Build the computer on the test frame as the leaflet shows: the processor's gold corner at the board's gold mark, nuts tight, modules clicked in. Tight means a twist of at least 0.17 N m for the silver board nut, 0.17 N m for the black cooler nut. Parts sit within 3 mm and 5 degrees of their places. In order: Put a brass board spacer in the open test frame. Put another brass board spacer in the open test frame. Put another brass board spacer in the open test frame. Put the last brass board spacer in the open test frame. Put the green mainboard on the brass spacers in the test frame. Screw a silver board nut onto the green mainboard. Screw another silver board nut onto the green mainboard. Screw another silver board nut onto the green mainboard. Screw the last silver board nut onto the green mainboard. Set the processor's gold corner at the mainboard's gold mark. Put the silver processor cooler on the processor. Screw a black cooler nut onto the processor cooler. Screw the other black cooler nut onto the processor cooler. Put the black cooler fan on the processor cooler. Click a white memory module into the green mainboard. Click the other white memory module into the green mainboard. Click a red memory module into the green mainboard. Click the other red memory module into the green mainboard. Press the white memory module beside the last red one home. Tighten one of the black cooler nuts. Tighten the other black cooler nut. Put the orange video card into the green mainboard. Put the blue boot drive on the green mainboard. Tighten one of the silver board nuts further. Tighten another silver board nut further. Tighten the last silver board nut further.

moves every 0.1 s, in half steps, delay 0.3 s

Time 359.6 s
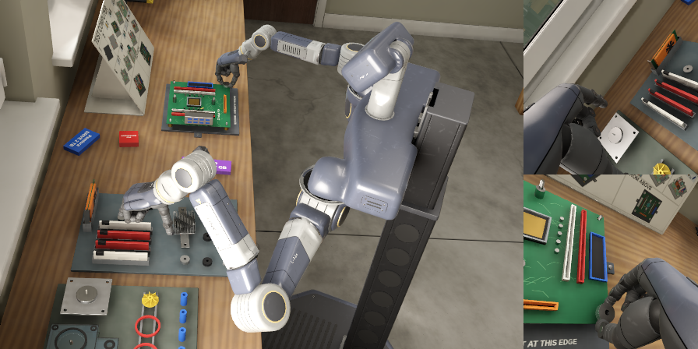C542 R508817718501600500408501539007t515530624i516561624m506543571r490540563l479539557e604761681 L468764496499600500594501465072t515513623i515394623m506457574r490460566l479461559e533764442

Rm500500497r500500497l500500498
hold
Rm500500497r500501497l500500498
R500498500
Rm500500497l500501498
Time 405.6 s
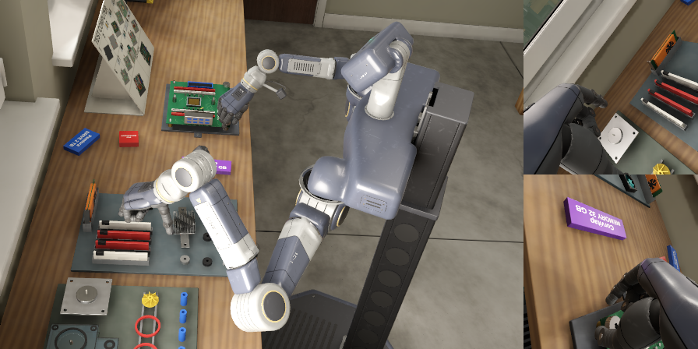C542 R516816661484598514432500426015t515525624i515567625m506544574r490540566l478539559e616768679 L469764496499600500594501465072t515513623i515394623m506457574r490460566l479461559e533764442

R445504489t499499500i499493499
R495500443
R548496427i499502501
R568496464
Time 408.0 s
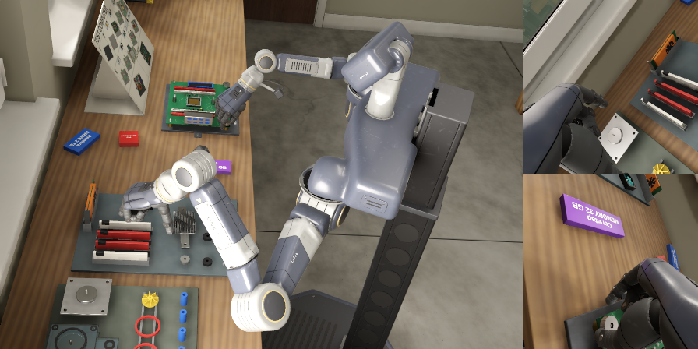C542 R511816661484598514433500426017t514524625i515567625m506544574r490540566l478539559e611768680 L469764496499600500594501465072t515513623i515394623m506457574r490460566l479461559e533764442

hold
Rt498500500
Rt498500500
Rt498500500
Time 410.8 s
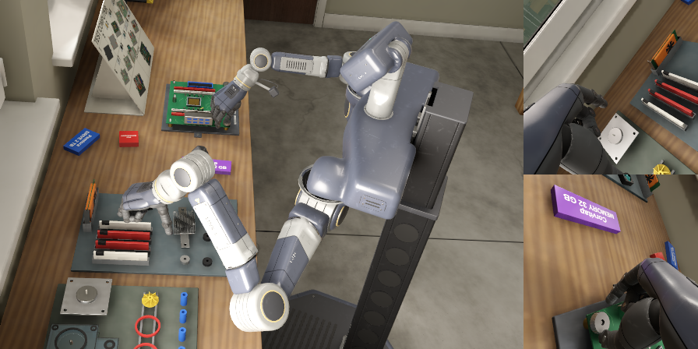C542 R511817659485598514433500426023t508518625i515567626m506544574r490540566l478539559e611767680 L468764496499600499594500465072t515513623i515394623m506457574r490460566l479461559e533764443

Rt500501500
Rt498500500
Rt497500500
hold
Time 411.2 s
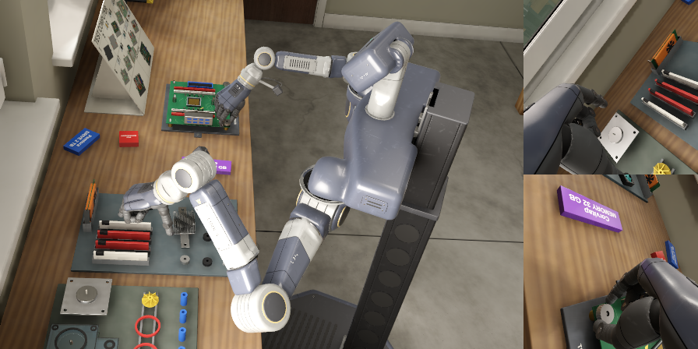C542 R510817663485598514433500426012t518528624i515567626m506544574r490540566l478539559e610767680 L468764496499600500594500465072t515513623i515394623m506457574r490460566l479461559e533764442

Rt498500500
Rt498500499
R502498499500498500500t499497499i500502500
R502498499500488500500t499497499
R503496501500476500500
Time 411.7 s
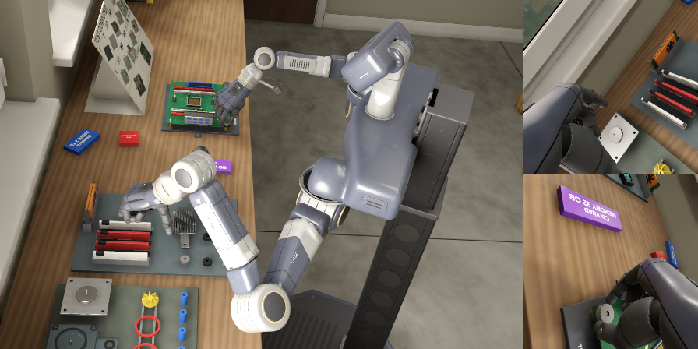C542 R510817663485598514432500426013t515527625i515567626m506544574r490540566l478539559e610767680 L468764496499600500594501465072t515513623i515394623m506457574r490460566l479461559e533764442

R501498502500470500500t501499501
R501500502500468500500
R503500501500468500500e472498502
R503500501500470500500
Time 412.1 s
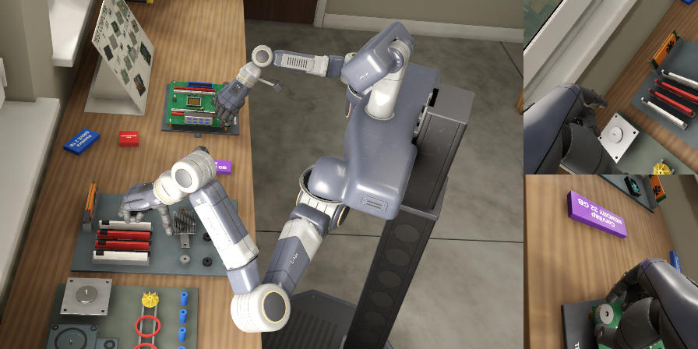C542 R510816663483598511445500417017t514524624i515569626m506544574r490540566l478539559e607769680 L468764496499600500594501465072t515513623i515394623m506457574r490460566l479461559e533764442

R503500501500482500500
R502500499500494500500
hold
hold
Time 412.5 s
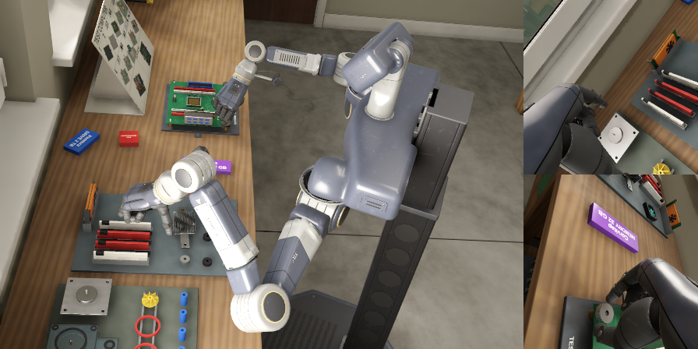C542 R510817664481598507463500407017t515524625i515569626m506544574r490540566l478539559e603769680 L468764496499600500594501465072t515513623i515394623m506457574r490460566l479461559e533764442

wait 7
Rt500500499
hold
hold
hold
R503498501t500503501i500495500
hold
Rt500504501i500494500
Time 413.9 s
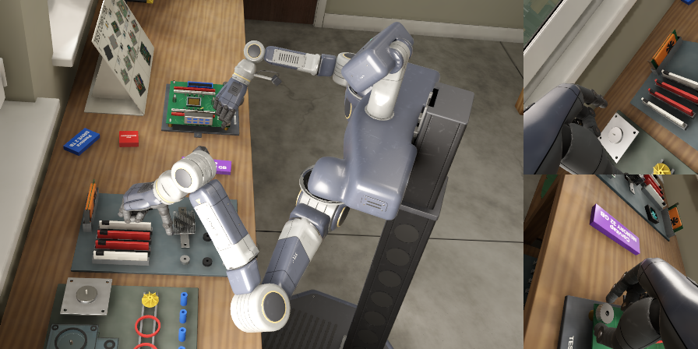C542 R510817663481598507463500407017t515524624i515569626m506544574r490540566l478539559e602769680 L468764496499600500594501465072t515513623i515394623m506457574r490460566l479461559e533764442

Rt500505500i500494500
Rt499503500i500494500
R503500501t501513496i502487496m500500499r500500499l501501499
Rt503528490i505474489m500500497r500500497l501501498
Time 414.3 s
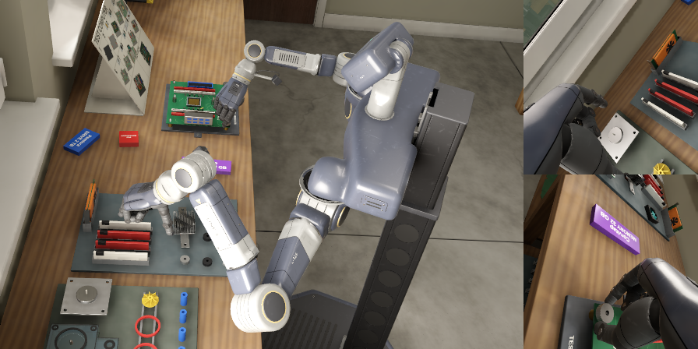C542 R510817664481598507463500407012t515527625i515564626m506544574r490540566l478539559e602769680 L468764496499600500594501465072t515513623i515394623m506457574r490460566l479461559e533764442

Rt505539481i508463479l501500497
Rt505538482m500500497r500500497l501500497
Rt505539482i508463480m500500497r500500497
Rm500500497r500500497l500500498
Rm500500497r500500497l500500498
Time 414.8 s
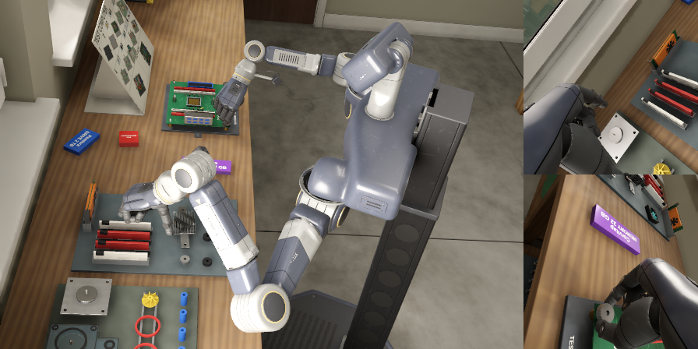C542 R511817663481598507464500407008t514529624i515561625m506544571r490540563l479539557e603769680 L468764496499600500594501465072t515513623i515394623m506457574r490460566l479461559e533764442

hold
Rt508539481m500500497r500501497l500501498
R500498500501504502500
R502498499501510502500
R502498499500514500500m500500497r499501499l500501498
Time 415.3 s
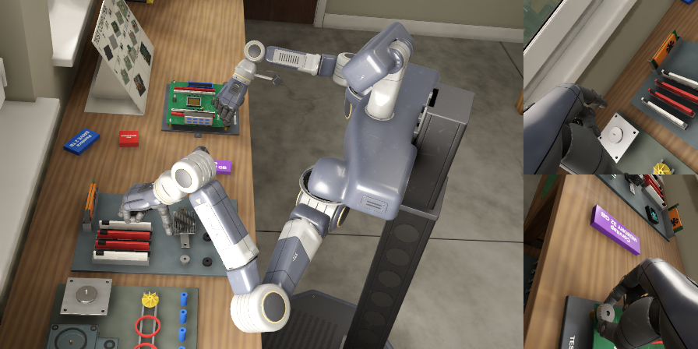C542 R511817663481598507464500407008t513530624i516561625m507544567r491540559l479540554e603769680 L468764496499600500594501465072t515513623i515394623m506457574r490460566l479461559e533764442

R500498500500516500500
R500498500500518500500
R500498500500518500500t509539481m500501499r500501499l500501499
R498498501501514502500e508492502
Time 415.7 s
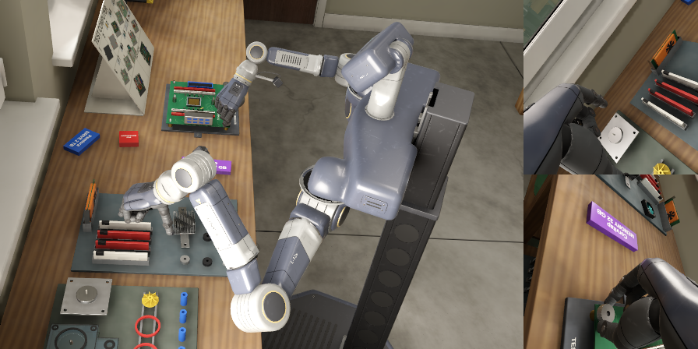C542 R511817663481598509455500410008t513529624i516561625m507544564r490541557l478541552e605769680 L468764496499600500594501465072t515513623i515394623m506457574r490460566l479461559e533764442

hold
Rt505537482r500501499
hold
hold
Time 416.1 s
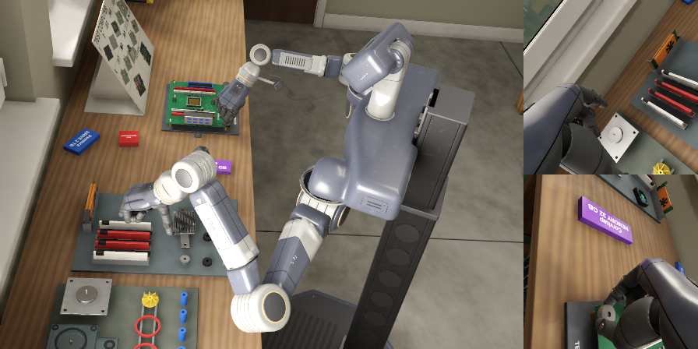C542 R511817663482598511447500415007t516531624i516561625m507545563r490542556l478542551e607768680 L468764496499600500594501465072t515513623i515394623m506457574r490460566l479461559e532764442

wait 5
R495498503500508500500
R493498504500514500500
R495498503501516502500
R495498503501518502500
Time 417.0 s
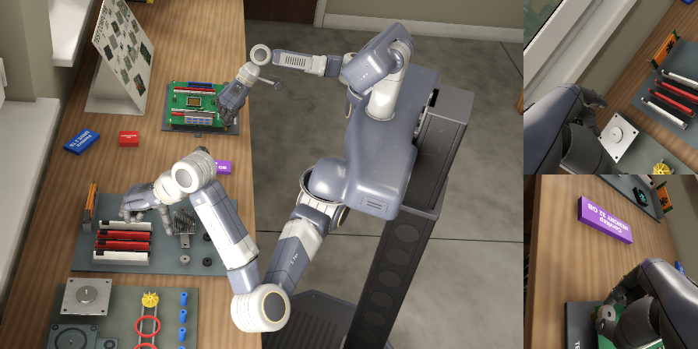C542 R511817663483598511446500416007t517531624i516561625m507545563r490543556l478542551e607768680 L468764496499600500594501465072t515513623i515394623m506457574r490460566l479461559e532764442

R496498505501518502500
R496498505501516502500
R496498505501512502500
hold
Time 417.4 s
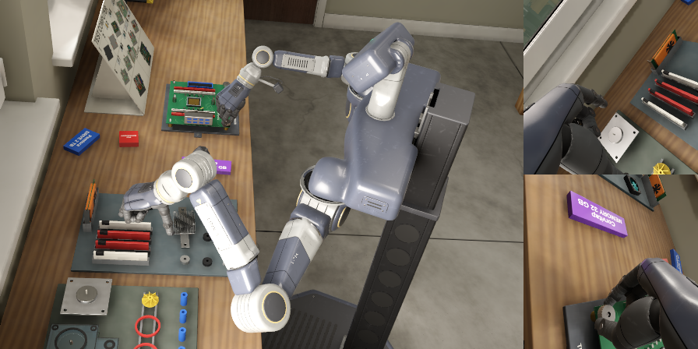C542 R511817663485598513436500423007t517531624i516561625m507545563r490543556l478542551e609768680 L468764496499600500594501465072t515513623i515394623m506457574r490460566l479461559e532764442

hold
hold
hold
hold
Rt502538482
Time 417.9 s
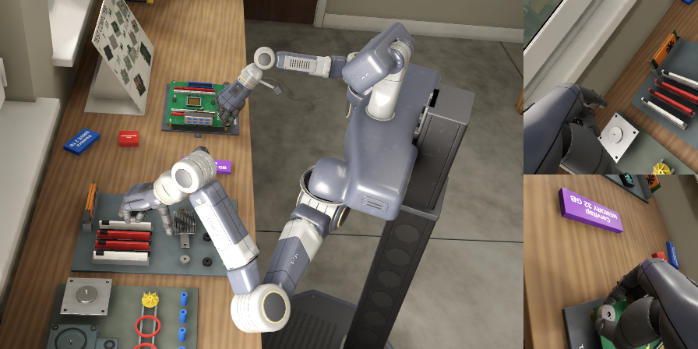C542 R511817663485598513433500426008t517530624i516561625m507545563r490543556l478542551e610768680 L468764496499600500594501465072t515513623i515394623m506457574r490460566l479461559e532764442

hold
hold
R499498503501506502500
R499498503501514502500e506490501
R498498501500516500500
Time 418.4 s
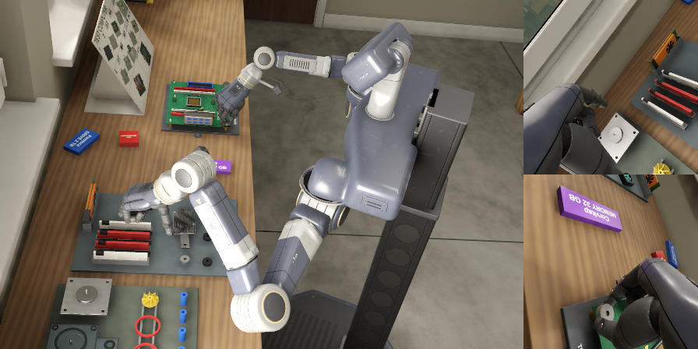C542 R510817663485598514432500426008t518530624i515561625m507545563r490543556l478542551e610768680 L468764496499600500594501465072t515513623i515394623m506457574r490460566l479461559e532764442

R499498503500516500500
R499498503501516502500
R499498503501516502500
hold
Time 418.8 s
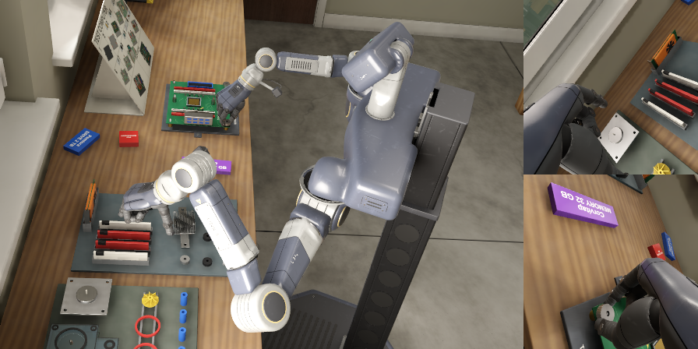C542 R510817663487598515425500434008t516530624i516561625m507545563r490543556l478542551e612766680 L468764496499600500594501465072t515513623i515394623m506457574r490460566l479461559e532764442

R498498504
hold
hold
hold
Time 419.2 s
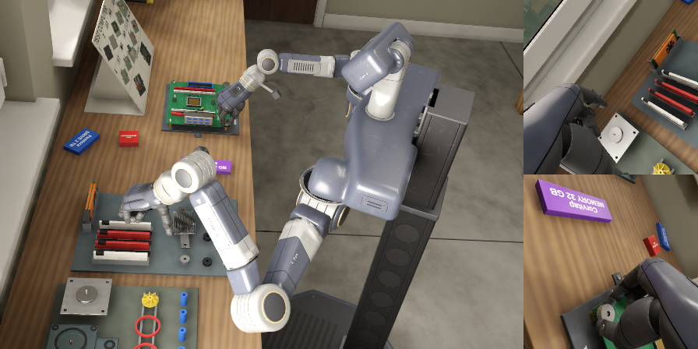C542 R510817663487598516421500439008t514530624i516561625m507545563r490543556l478542551e613765680 L468764496499600500594501465072t515513623i515394623m506457574r490460566l479461559e532764442

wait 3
R499498503500508500500
R500498500500516500500e504486502
R498498501503518501500
R499498503503516501500
R499498503500516500500
R499498503500516500500
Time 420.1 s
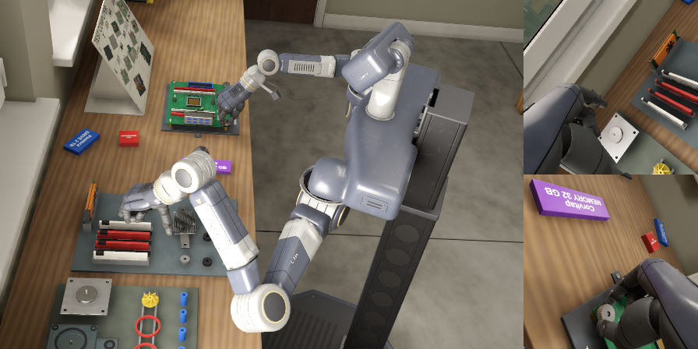C542 R510817663489598517416500445008t513530624i516560625m507545563r490543556l478542551e613763680 L468764496499600500594501465072t515513623i515394623m506457574r490460566l479461559e532764442

Rt510538482
hold
R501498504501502502500
hold
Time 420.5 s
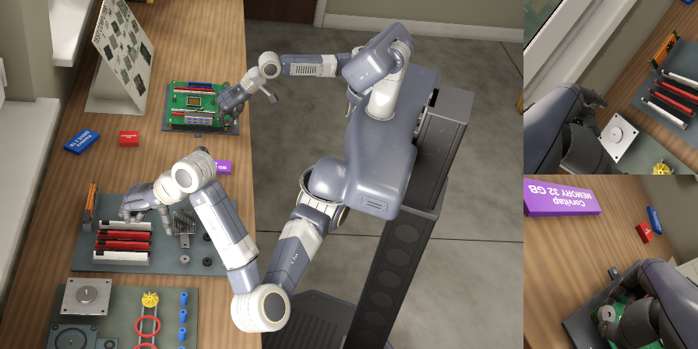C542 R510817663491598518411500454008t511530624i516560625m507545563r490543556l478542551e613762680 L468764496499600500594501465072t515513623i515394623m506457574r490460566l479461559e532764442

Rt512539481i507466481
hold
hold
R499498503
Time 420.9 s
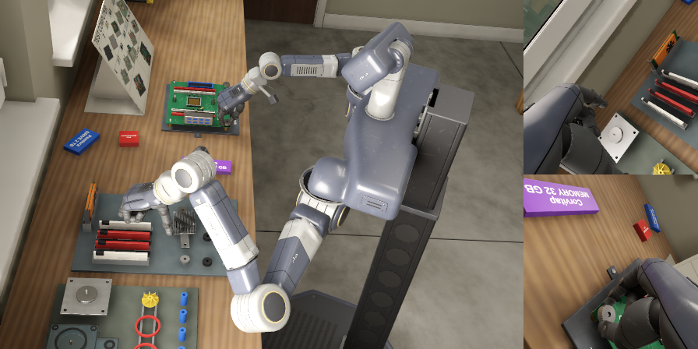C542 R510817663490598518411499455008t511530624i516560625m507545563r490543556l478542551e614762680 L468764496499600500594501465072t515513623i515394623m506457574r490460566l479461559e533764442

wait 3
Rt511536484i506469484
Rt505517495i502485495
Rt500499500i500501500
Rt500498500i500502500
Rt500498500i500503500
Rt500497500i500503500
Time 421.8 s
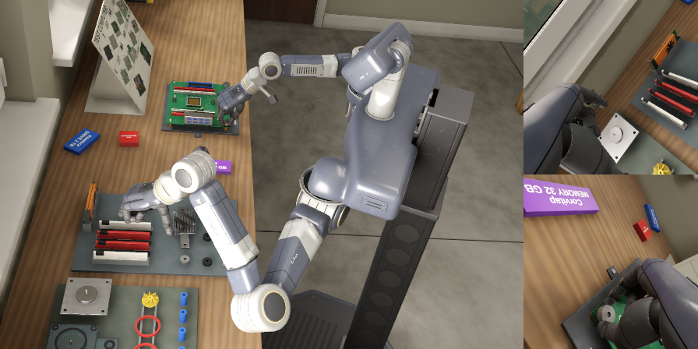C542 R510817663490598518411499455009t512528624i516560625m507545563r490543556l478542551e614762680 L468764496499600500594501465072t515513623i515394623m506457574r490460566l479461559e532764442

R503498501t501495500i499507500m500499504r500498502l500499501
Rt502497500m500498507r500498506l501498505
Ri499504500m500498508r500499505l500498504
Rt502501500m500500506r500499503l501498504
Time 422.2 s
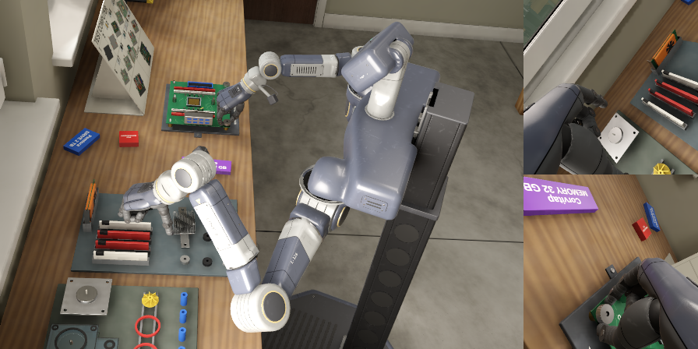C542 R510817663490598518411499455015t512525624i516565625m507545563r490542556l478542551e614762680 L468764496499600500594501465072t515513623i515394623m506457574r490460566l479461559e533764442

Rm500501505r500500505l500499504
Rm500500502
Rm499500502r500500504l500500504
Rl501500502
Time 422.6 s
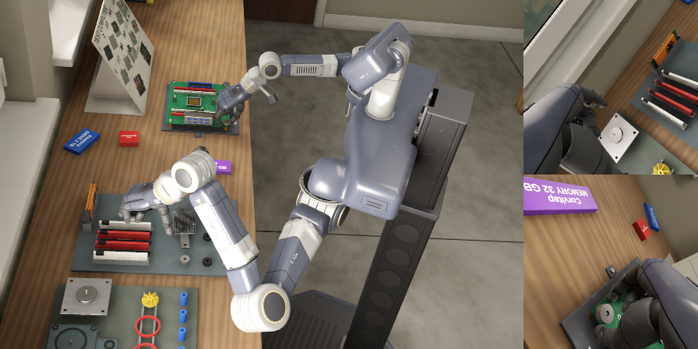C542 R510817663490598518411499455018t514524624i515569625m507543572r490540562l478539556e614762680 L468764496499600500594501465072t515513623i515394623m506457574r490460566l479461559e533764442

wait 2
Rm500500501
hold
R502498499500490500500
R503500501500478500500e493504500
R503500501500470500500
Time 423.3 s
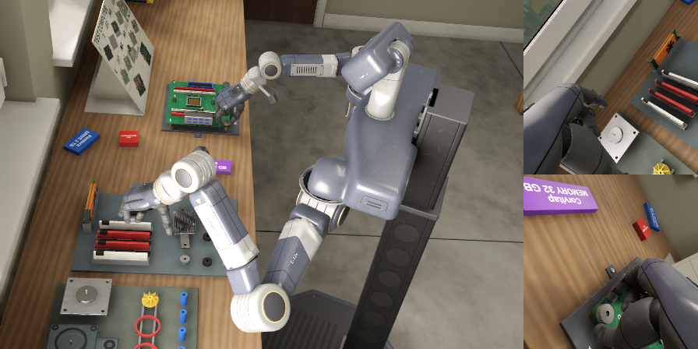C542 R510817663490598518411499455017t514524624i515569625m506543574r490540566l479539559e614762680 L468764496499600500594501465072t515513623i515394623m506457574r490460566l479461559e533764442

R503498501500468500500
R502498499500468500500
R503500501500468500500
R501500502500468500500
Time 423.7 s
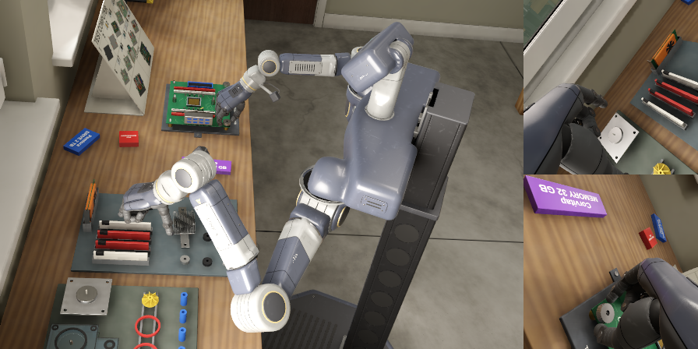C542 R510817664487598517420500440017t514524624i515569625m506543574r490540566l479539559e612764680 L468764496499600500594501465072t515513623i515394623m506457574r490460566l479461559e533764442

R501500502500470500500
R503498501500470500500e477500501
R503498501500468500500
R503498501500468500500
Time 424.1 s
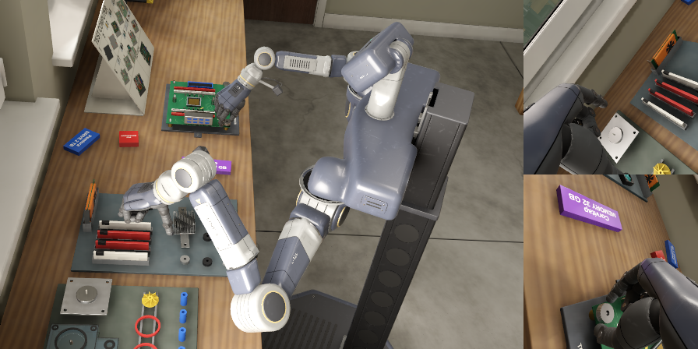C542 R510817664484598513437500422017t514524624i515569625m506543574r490540566l479539559e609768680 L468764496499600500594501465072t515513623i515394623m506457574r490460566l479461559e533764442

R503500501500470500500
R502500499500480500500
R500498500500492500500
hold
